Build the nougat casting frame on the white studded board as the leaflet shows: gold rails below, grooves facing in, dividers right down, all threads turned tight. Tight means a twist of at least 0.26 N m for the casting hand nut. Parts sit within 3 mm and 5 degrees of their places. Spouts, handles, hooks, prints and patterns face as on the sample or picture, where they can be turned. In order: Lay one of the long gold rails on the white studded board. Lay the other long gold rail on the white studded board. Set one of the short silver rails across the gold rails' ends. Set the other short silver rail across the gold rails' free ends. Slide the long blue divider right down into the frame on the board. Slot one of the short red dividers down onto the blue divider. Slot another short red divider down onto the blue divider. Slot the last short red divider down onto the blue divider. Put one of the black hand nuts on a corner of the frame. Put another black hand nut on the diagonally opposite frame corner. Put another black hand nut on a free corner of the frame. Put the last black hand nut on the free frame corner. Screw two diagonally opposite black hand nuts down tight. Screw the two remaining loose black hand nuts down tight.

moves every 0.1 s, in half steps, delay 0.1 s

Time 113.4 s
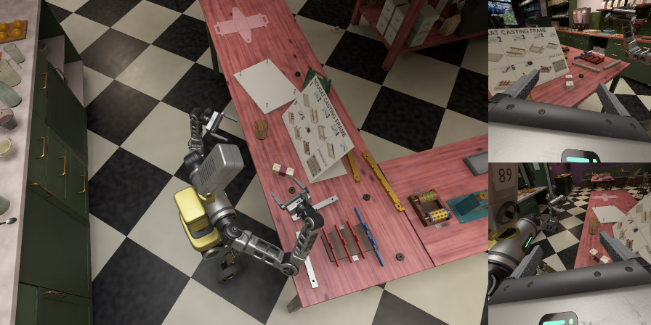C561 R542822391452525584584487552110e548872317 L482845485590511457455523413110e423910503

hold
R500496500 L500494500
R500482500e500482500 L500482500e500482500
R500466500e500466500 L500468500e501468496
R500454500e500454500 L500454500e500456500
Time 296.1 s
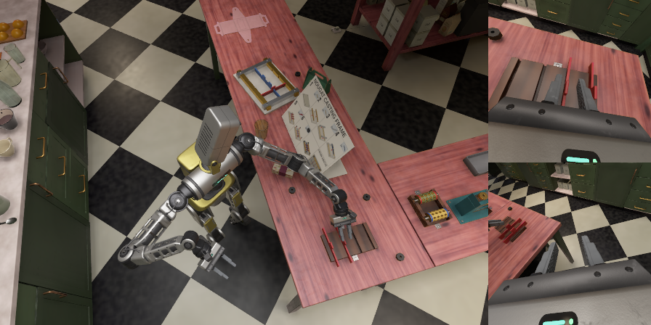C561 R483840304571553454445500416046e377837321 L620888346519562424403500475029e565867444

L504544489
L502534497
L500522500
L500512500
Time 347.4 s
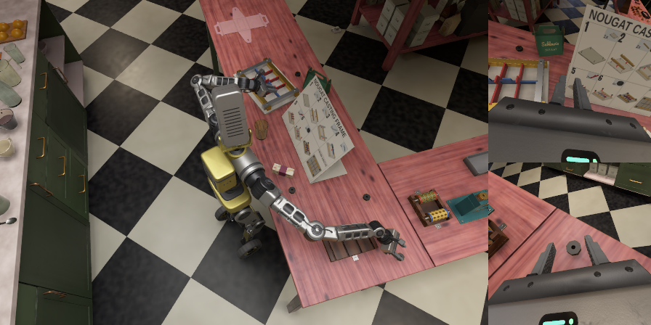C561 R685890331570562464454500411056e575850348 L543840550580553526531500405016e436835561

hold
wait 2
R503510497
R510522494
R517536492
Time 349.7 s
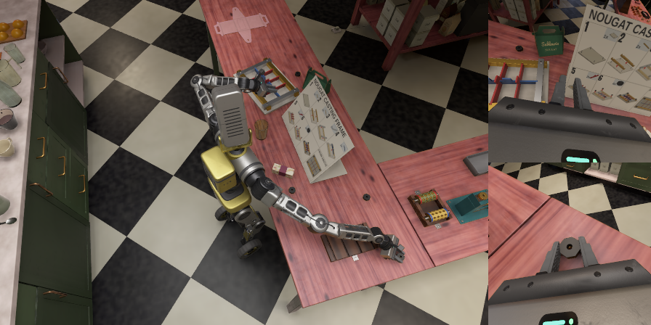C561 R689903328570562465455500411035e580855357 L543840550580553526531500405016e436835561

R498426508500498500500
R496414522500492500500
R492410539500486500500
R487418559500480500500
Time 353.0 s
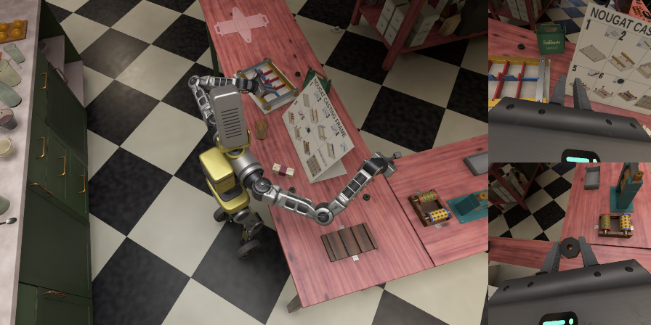C561 R664823419566562543554500416035e583835362 L536840549580553528533500406016e427834557

R496498499 B454499529
R498498499 L496498499 B446498533
B440498537
R498498499 B436498540
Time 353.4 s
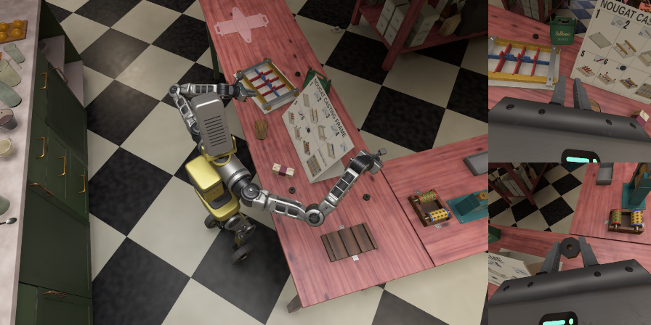C561 R646823425561562549562500422035e571835361 L506840542577553536542500409016e397834539

B434498541
B433497542
B433497542
B435497540
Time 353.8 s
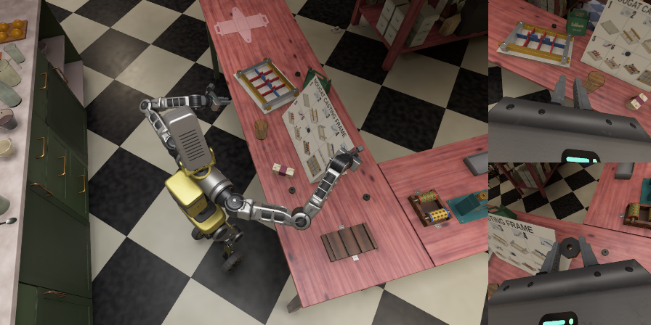C561 R622822430555562556572500430035e556835357 L468840528572553545553500415016e361834511

R500500500 B440498537
B447498533
B455499529
B463499523
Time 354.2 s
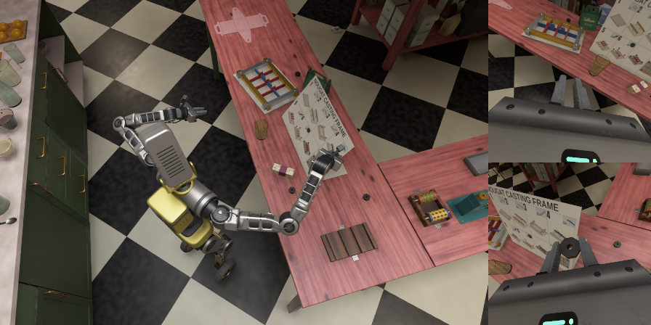C561 R602822431549562562578500438035e544835352 L439840513567553552562500421016e334834486

B473500517
R503502500 L503502502 B483500510
B495500505
B508500509
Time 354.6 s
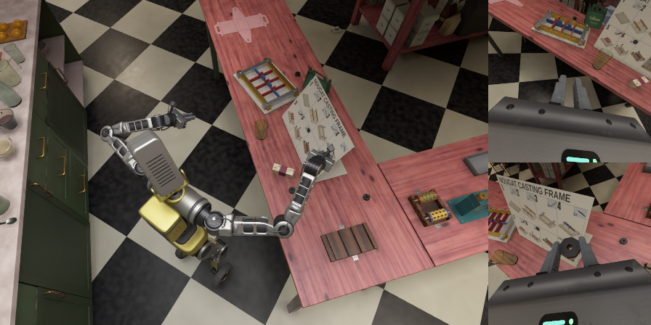C561 R595822431547561564580500441035e540835350 L429840507565553555565500424016e326834476

B522500522
B536501538
R501502508 L499502504 B547502550
R501502508498500499500 B555503559
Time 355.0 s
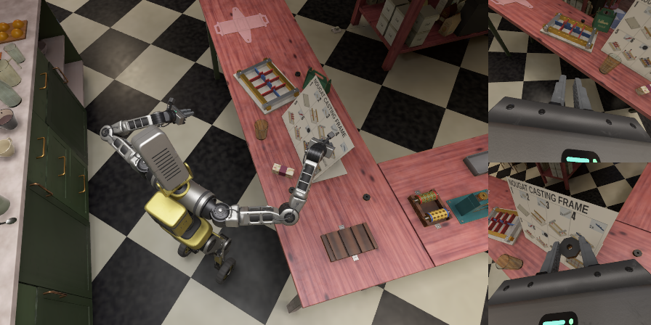C561 R597822460540561568586501449035e550835374 L424840520559553561572501431016e324834478

B560504563
B561504564
R499500501 B557503561
B550503554
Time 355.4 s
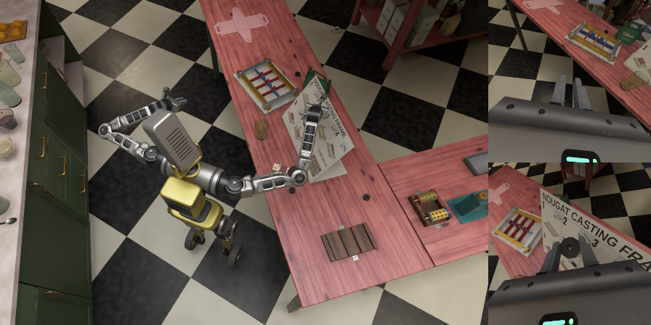C561 R593823516527562574594500466035e562835422 L411840541546553571584500445016e321834481

B540502543
R500496493 B527501529
B513500514
R504496491 L502498496
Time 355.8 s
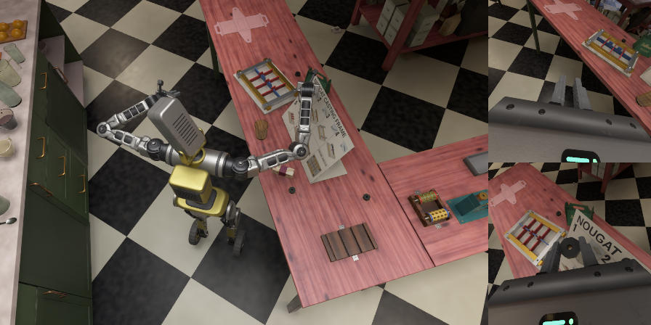C561 R586823543520562576597499475035e565835446 L403841551539553575588500453016e319834483

L502498496
hold
hold
hold
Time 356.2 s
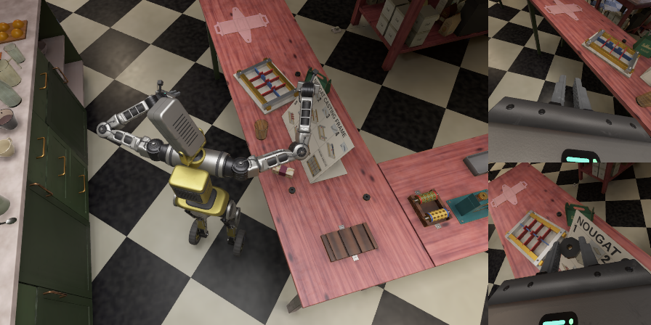C561 R587822542520561576597500475035e565835445 L404840551539553575588500453016e319834483

hold
hold
E491500
E470499
E441498
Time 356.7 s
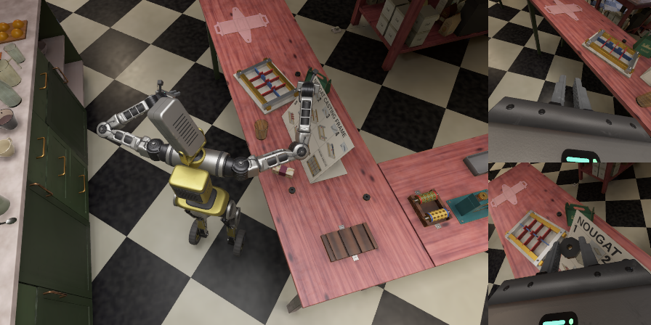C561 R586822542520562576597500475035e565835445 L404840551539553575588500453016e319834483

E409498
E381497
E359497
E345496
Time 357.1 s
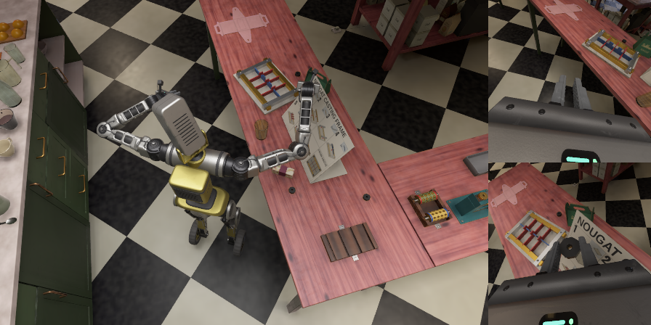C561 R586822542520562576597500475035e565835445 L404840551539553575588500453016e319834483

E340496
E344496
E357497
E379497
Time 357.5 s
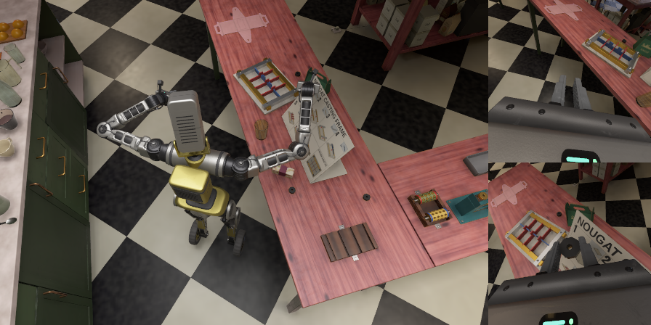C561 R586822542520562576597500475035e565835445 L404840551539553575588500453016e319834483

E407498
E441499
hold
hold
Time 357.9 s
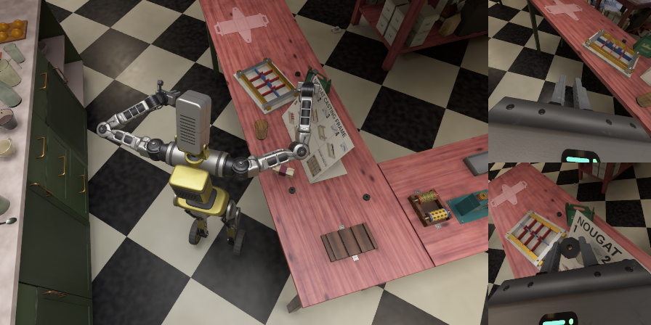C561 R586822542520562576597500475035e565835445 L404840551539553575588500453016e319834483

hold
hold
hold
hold
R489510506500496500500
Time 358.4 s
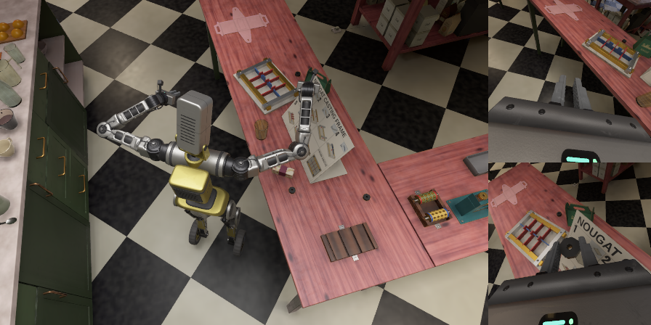C561 R586822542520562576597500475035e565835445 L404840551539553575588500453016e319834483

R476520515500492500500
R459536526500486500500
R445548533500480500500
R436558538500476500500
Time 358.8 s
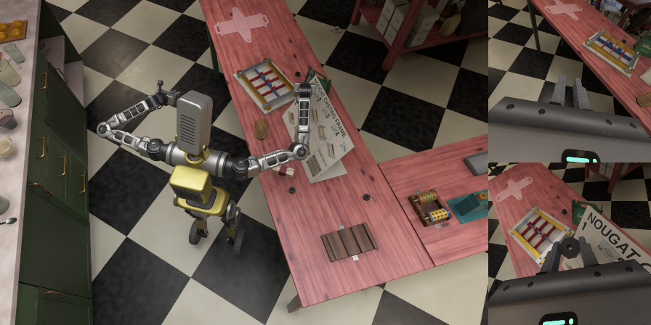C561 R578830547512562578599499485035e565838446 L404840551539553575588500453016e319834483

R431562540500474500500
R427566542500474500500
R426568540500474500500
R430568539500474500500
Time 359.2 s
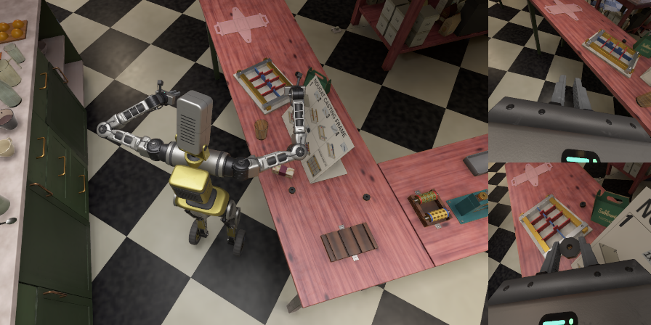C561 R563844555497562579600499504035e563845449 L404840551539553575588500453016e319834483

R430568539501474502500
R433570539500474500500
R433572539500474500500
R433570537500476500500
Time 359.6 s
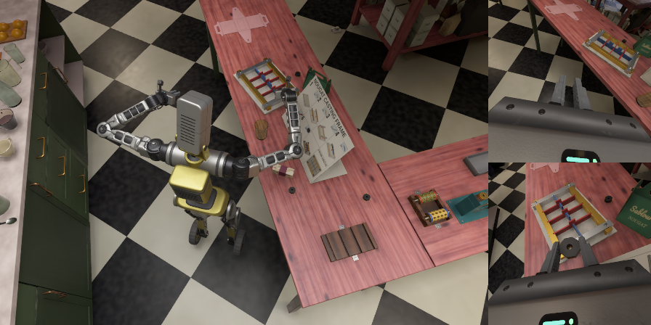C561 R548859564482562577597499523035e559851455 L404840551539553575588500453016e319834483

R435572536500476500500
R439576534500478500500
R443578529500480500500
R461576520500486500500
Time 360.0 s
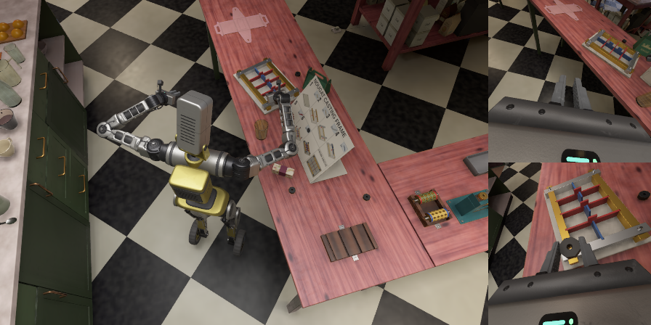C561 R535875571470562573592499539035e554858461 L404840551539553575588500453016e319834483

R479572511500492500500
R493552504
R498532501
R500516500
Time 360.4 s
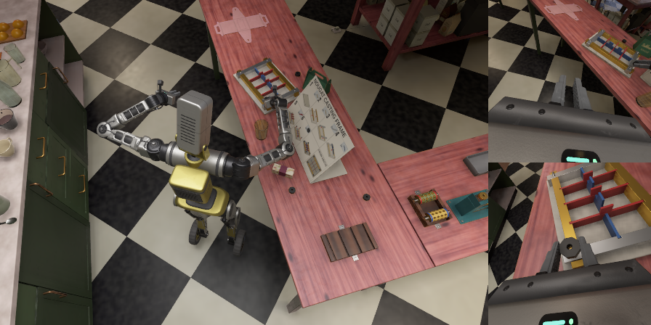C561 R532887573467562571591500542035e551863462 L404840551539553575588500453016e319834483

hold
R502502499
hold
hold
hold
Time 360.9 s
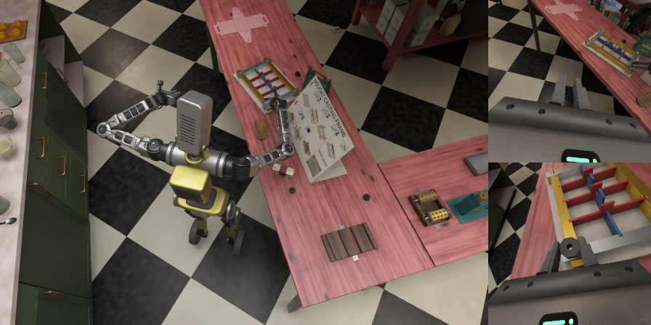C561 R532888573467562571591499542035e551864462 L404840551539553575588500453016e319834483

R503502501
R505506502501502502500
R504508503
R501510502
R500508500
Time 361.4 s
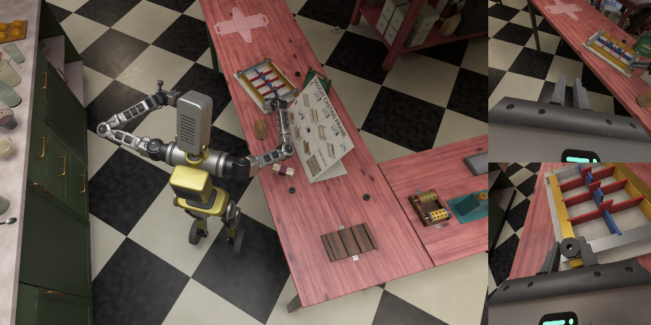C561 R533889573467561572591500542035e551864462 L404840551539553575588500453016e319834483

R500508500
R500506500499506498500
R500506500499510498500
R502506499500514500500
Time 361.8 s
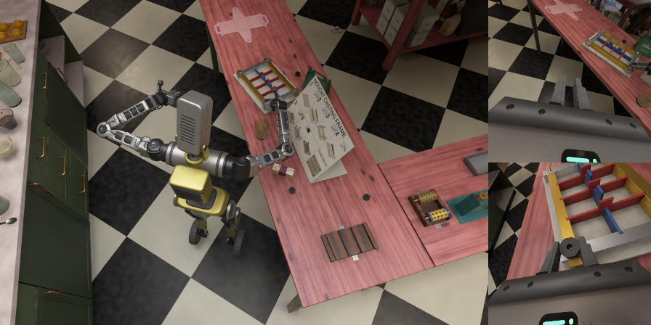C561 R533891573470562573592500539035e551865461 L404840551539553575588500453016e319834483

R503506501501514502500
R500508500500514500500
R500508500500512500500
R502506499500512500500
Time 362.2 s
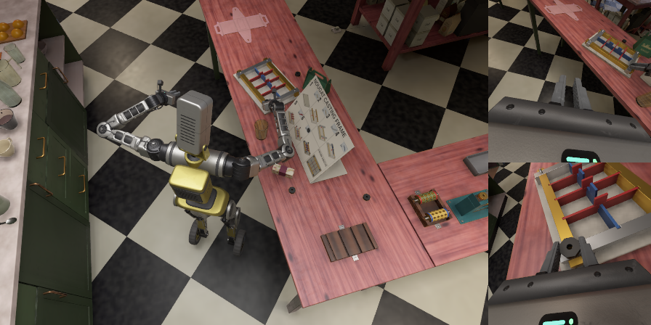C561 R533892573477561575596500529035e551866460 L404840551539553575588500453016e319834483

R503504501500512500500
R503504501500508500500
hold
hold
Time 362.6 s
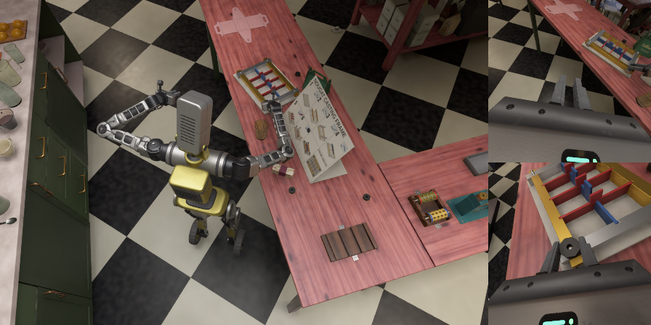C561 R533893573482562577597500523035e551866460 L404840551539553575588500453016e319834483

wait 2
R502500499502500499517
hold
R500500500
hold
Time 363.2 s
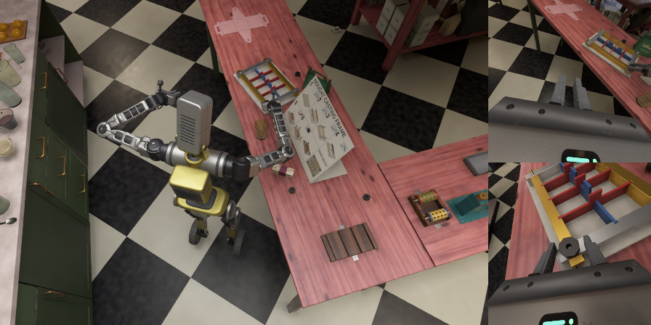C561 R534893573482561577597500523052e551866459 L404840551539553575588500453016e319834483

hold
hold
R500484500
R500464500
R499438498
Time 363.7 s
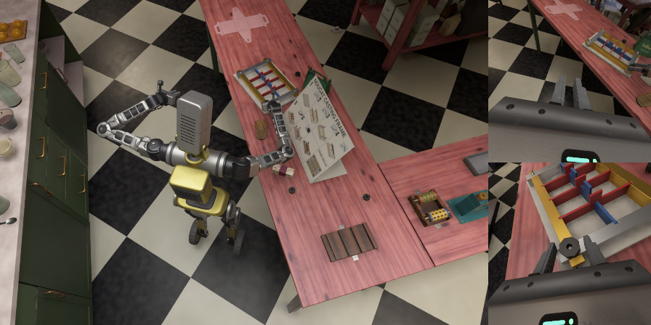C561 R533891573482561577597500523052e552865460 L404840551539553575588500453016e319834483

R495420491
R491408478
R482406462
R477410451503498501500
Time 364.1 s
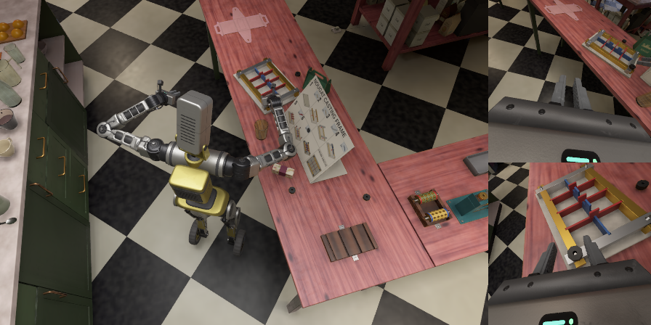C561 R532874570482561577597500523052e555858459 L404840551539553575588500453016e319834483

R473414444503496501500
R471416440
R471416439501498502500
R470418437503496501500
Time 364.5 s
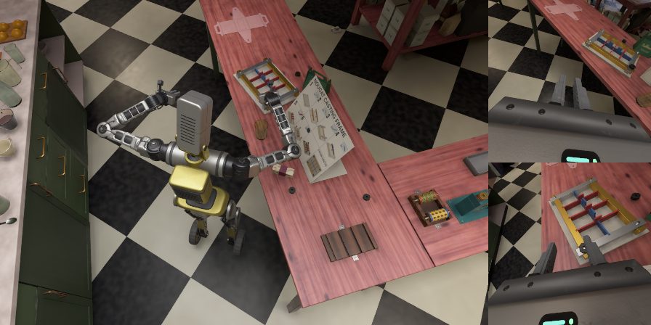C561 R526855558481560578597500524052e560852453 L404840551539553575588500453016e319834483

R469424435503496501500
R467428432503496501500
R465432428503496501500
R461440421503496501500
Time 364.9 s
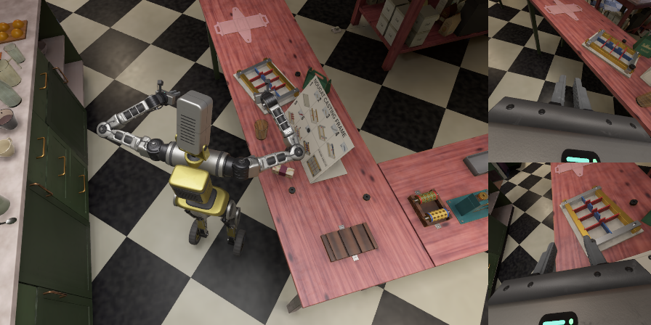C561 R519838543478558579596499527052e563846449 L404840551539553575588500453016e319834483

R460446417503496501500
R458454414503496501500
R457462412503496501500e514474466
R457472408504496503500
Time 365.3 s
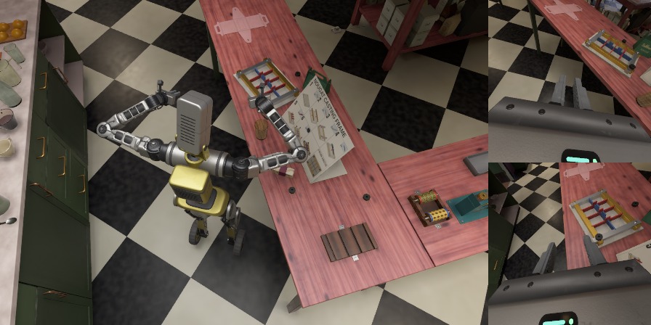C561 R510827525476556580596499529052e566841442 L404840551539553575588500453016e319835483

R457478408502496504500
R459486416501496502500
R464492426503496501500
R472496447501496502500
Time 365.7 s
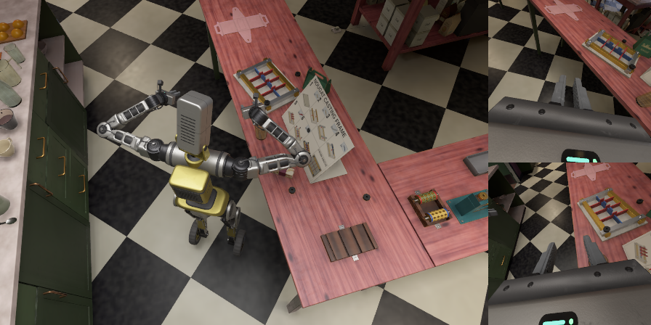C561 R502823506474554580595499531052e567837435 L404840551539553575588500453016e319835483

R483498466501496502500
R492500484
hold
hold
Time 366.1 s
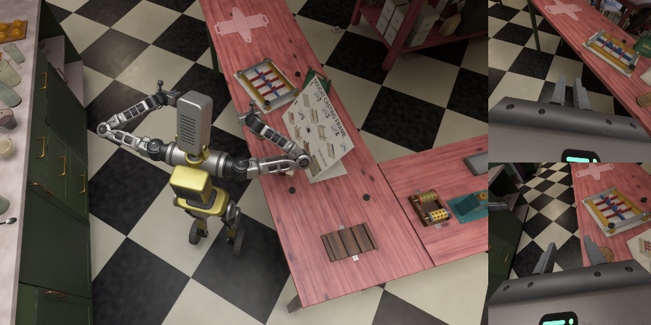C561 R498823499472553580594500533052e568836433 L404840551539553575588500453016e319835483

hold
B503500500
B512500500
B526500501
B541500501
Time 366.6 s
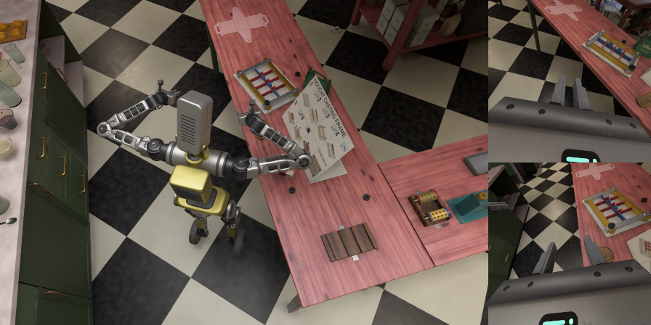C561 R499822502472552580594500533052e569836438 L404840553539553575588501453016e320835488

B552500501
B558500501
B561500502
B560500502
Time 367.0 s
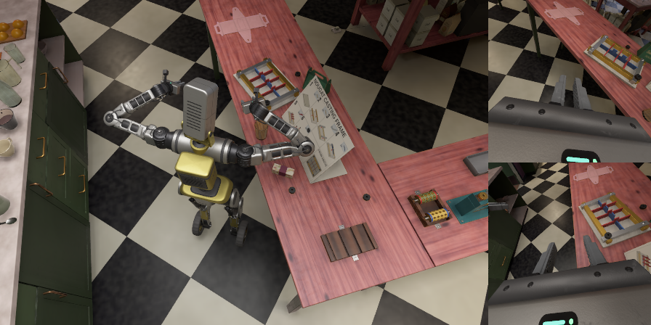C561 R505823524472553580594500533052e576836462 L410840575539553575589500454016e327835511

B556500502
B548500501
B538500501
B524500501
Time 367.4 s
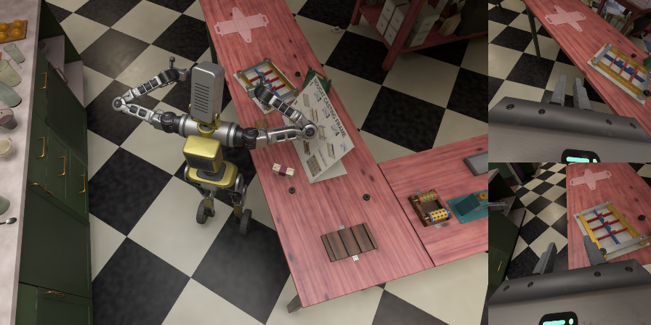C561 R511823547471553580594500534052e581836483 L416841598539553575589500454016e332835531

B510500500
B502500495
B502500485
B505500474
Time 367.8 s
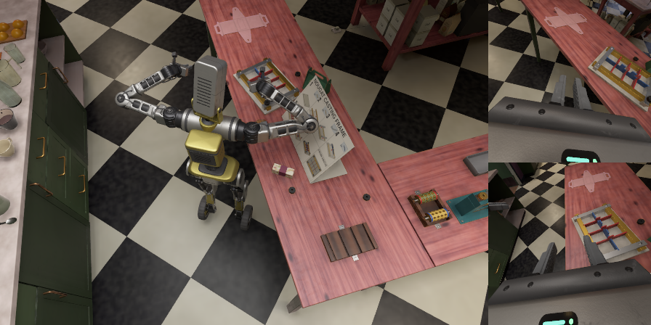C561 R513823551472553580594500533052e582836484 L418840602539553575588500453016e334835536

B508500462
R503500501 L503500501 B511500452
L502500499 B513500443
L503500501 B515499436
